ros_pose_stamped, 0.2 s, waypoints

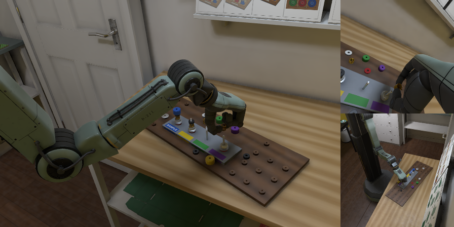R 637 -112 903, 0 -1 -100, 99 -12 0, 3, tips 22 39 128, 24 70 131, 8 53 78, -13 50 70. Base. Camera 142 -632 1473, 43 70 -57, 80 -58 -12
pose: {position: {x: 0.6368, y: -0.1116, z: 0.9027}, orientation: {x: 0.748, y: 0.664, z: -0.001, w: 0.003}}
gripper: {position: 0.0030}
thumb: {thumb_x: 0.0220, thumb_y: 0.0393, thumb_z: 0.1284}
index: {index_x: 0.0242, index_y: 0.0696, index_z: 0.1309}
middle: {middle_x: 0.0081, middle_y: 0.0531, middle_z: 0.0778}
ring: {ring_x: -0.0134, ring_y: 0.0500, ring_z: 0.0695}
base: {forward: 0.0000, left: 0.0000, turn_left: 0.000}

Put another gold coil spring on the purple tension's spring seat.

pose: {position: {x: 0.6368, y: -0.1115, z: 0.8996}, orientation: {x: 0.750, y: 0.662, z: 0.002, w: -0.002}}
gripper: {position: 0.0000}
thumb: {thumb_x: 0.0225, thumb_y: 0.0430, thumb_z: 0.1272}
index: {index_x: 0.0248, index_y: 0.0660, index_z: 0.1293}
middle: {middle_x: 0.0081, middle_y: 0.0531, middle_z: 0.0777}
ring: {ring_x: -0.0134, ring_y: 0.0500, ring_z: 0.0694}
base: {forward: 0.0002, left: 0.0000, turn_left: 0.000}
